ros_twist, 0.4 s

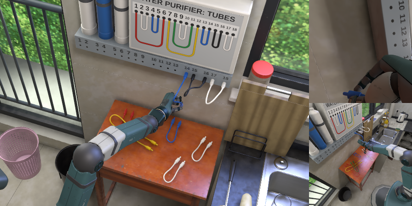R 734 -173 301, 59 -49 -65, 81 25 54, 2, tips 15 33 124, 16 56 125, 7 44 64. Base. Camera -333 -455 1649, 59 22 -78, 40 -91 4

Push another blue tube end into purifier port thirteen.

twist: {linear: {x: -0.023, y: 0.030, z: 0.053}, angular: {x: -0.12, y: -0.46, z: 0.03}}
gripper: {position: 0.000}
thumb: {thumb_x: -0.002, thumb_y: 0.003, thumb_z: -0.002}
index: {index_x: 0.000, index_y: 0.000, index_z: 0.000}
middle: {middle_x: 0.000, middle_y: 0.000, middle_z: 0.000}
cmd_vel: {linear: {x: 0.000, y: 0.000}, angular: {z: 0.000}}
